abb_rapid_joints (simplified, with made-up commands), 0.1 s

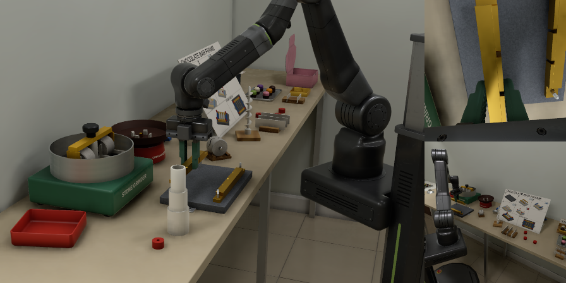R joints -79 40 82 1 58 136, 214 498 92, -2 0 -100, -84 -55 1, 20. Torso joints 408. Base. Camera -942 1327 639, 75 -58 -32, -61 -79 1
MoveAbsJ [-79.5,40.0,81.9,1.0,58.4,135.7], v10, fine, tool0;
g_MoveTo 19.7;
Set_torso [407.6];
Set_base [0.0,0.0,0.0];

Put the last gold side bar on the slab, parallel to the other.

MoveAbsJ [-75.7,40.0,82.2,1.5,59.3,131.8], v200, fine, tool0;
g_MoveTo 0.0;
Set_base [-0.1,0.0,0.0];
